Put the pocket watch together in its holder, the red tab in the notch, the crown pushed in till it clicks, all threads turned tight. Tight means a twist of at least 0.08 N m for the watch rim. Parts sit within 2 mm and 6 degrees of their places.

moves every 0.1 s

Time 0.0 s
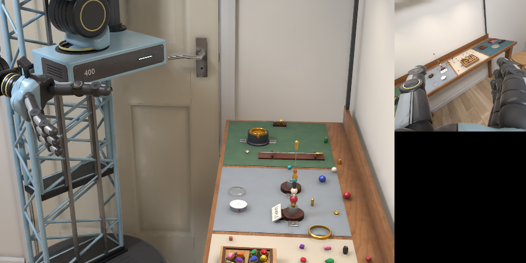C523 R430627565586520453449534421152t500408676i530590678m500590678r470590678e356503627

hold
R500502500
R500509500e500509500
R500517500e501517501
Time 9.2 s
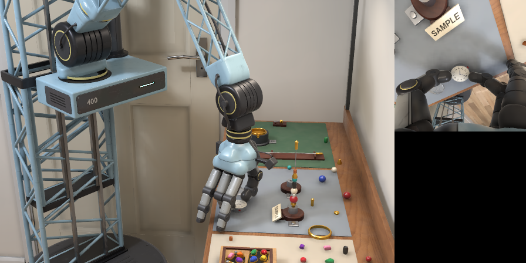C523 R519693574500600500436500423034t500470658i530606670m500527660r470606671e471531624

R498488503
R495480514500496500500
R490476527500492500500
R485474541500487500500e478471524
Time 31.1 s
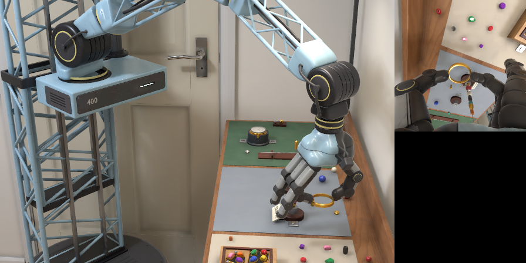C523 R563670544498600504403499478044t500464658i530604672m500531660r470598675e497557624

R497435516500484500500i500494503
R496439523501475499500i500494503
R494446528501467499500
R494453531501461499500
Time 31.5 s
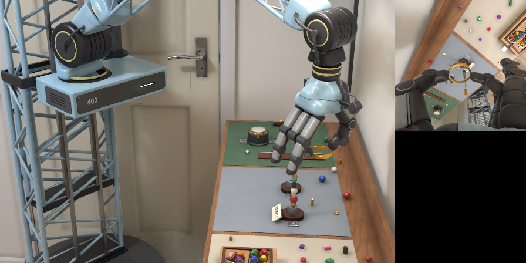C523 R562645553499600503416501446044t500464658i530597676m500531660r470595676e489540632

R494459534501457499500i500497501r500499500
R494466535502454499500e473470511
R493472535502453499500e473474509
R493477535501452498500
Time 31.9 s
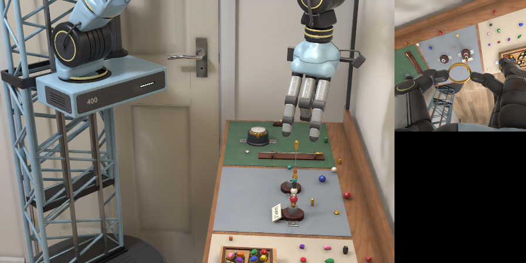C523 R559630568498600504467503406044t500464658i530594677m500531660r470594676e478527638

R494481536501452498500
R494483536501451498500
R493486535502451499500
R493489535502451499500
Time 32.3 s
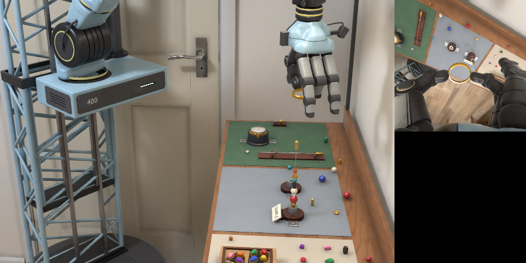C523 R557623583499600503537504407044t500464658i530594677m500531660r470594676e468518643

R494491535501451498500
R494492535501451498500
R493494535501451498500
R494497535501451498500
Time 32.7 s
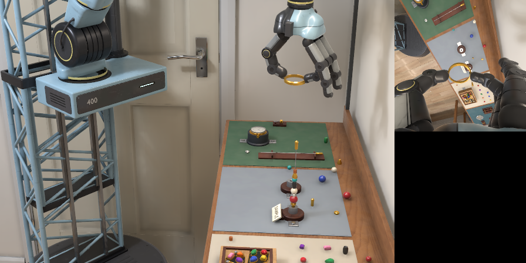C523 R554620598499600503590502456044t500464658i530594677m500531660r470594676e459512647

R494498536501451498500
R494499536501451499500
R493501535501451499500
R493503535501451498500
